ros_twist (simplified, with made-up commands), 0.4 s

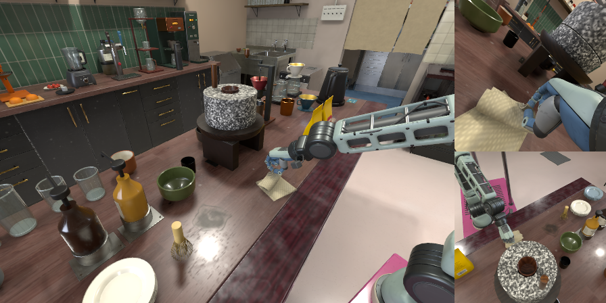R 724 105 949, 13 2 -99, 97 20 13, 0, tips 14 31 91, 16 42 92, 6 38 53, -8 36 47, -18 35 43. Camera 323 547 1406, 71 -45 -54, -54 -84 -1

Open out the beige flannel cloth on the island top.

twist: {linear: {x: 0.024, y: 0.005, z: 0.025}, angular: {x: -0.01, y: -0.01, z: -0.59}}
gripper: {position: 0.001}
thumb: {thumb_x: 0.000, thumb_y: 0.000, thumb_z: 0.000}
index: {index_x: 0.000, index_y: 0.000, index_z: 0.000}
middle: {middle_x: 0.000, middle_y: 0.000, middle_z: 0.000}
ring: {ring_x: 0.000, ring_y: 0.000, ring_z: 0.000}
little: {little_x: 0.000, little_y: 0.000, little_z: 0.000}
